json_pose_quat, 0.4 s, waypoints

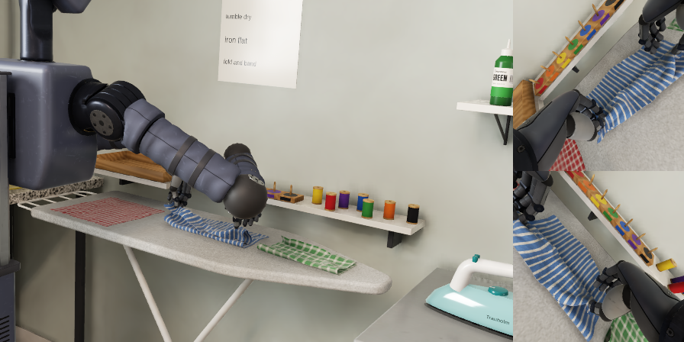R 505 -292 932, -6 -1 -100, 98 20 -7, 26, tips 15 27 124, 21 67 125, 4 67 125, -12 68 121, -28 70 110. L 491 -83 948, -20 5 -98, -95 22 20, 0, tips 19 -47 122, 23 -59 126, 4 -48 121, -13 -50 122, -28 -52 109. Base. Camera -926 -1122 1403, 86 47 -19, 49 -87 7
{"right": {"position": [0.505, -0.292, 0.932], "rotation": [0.021, -0.630, -0.776, 0.025], "gripper": 0.026, "thumb": [0.015, 0.027, 0.124], "index": [0.021, 0.067, 0.125], "middle": [0.004, 0.067, 0.125], "ring": [-0.012, 0.068, 0.121], "little": [-0.028, 0.070, 0.110]}, "left": {"position": [0.491, -0.083, 0.948], "rotation": [0.062, 0.618, -0.779, -0.080], "gripper": 0.000, "thumb": [0.019, -0.047, 0.122], "index": [0.023, -0.059, 0.126], "middle": [0.004, -0.048, 0.121], "ring": [-0.013, -0.050, 0.122], "little": [-0.028, -0.052, 0.109]}, "base": [0.000, 0.000, 0.000]}

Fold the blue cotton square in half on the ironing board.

{"right": {"position": [0.509, -0.292, 0.934], "gripper": 0.039, "thumb": [0.015, 0.019, 0.124], "index": [0.021, 0.074, 0.125], "middle": [0.004, 0.074, 0.125], "ring": [-0.012, 0.075, 0.121], "little": [-0.028, 0.077, 0.110]}, "left": {"thumb": [0.021, -0.078, 0.102], "index": [0.019, -0.034, 0.115], "middle": [0.004, -0.045, 0.120]}}
